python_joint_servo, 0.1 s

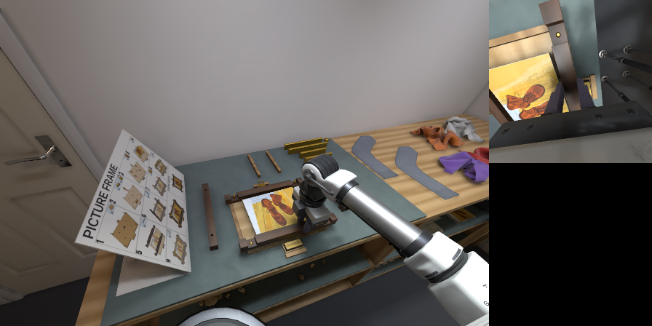R joints 110 92 -86 125 -88 94 105, 501 -297 915, -2 -4 -100, -100 0 2, 25. Torso joints 625. Base. Camera 252 -25 1427, 74 -23 -64, -30 -96 0
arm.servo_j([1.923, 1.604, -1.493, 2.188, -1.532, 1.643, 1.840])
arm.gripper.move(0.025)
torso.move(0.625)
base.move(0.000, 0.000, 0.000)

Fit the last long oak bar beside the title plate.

arm.servo_j([1.925, 1.601, -1.495, 2.186, -1.538, 1.638, 1.838])
arm.gripper.move(0.000)
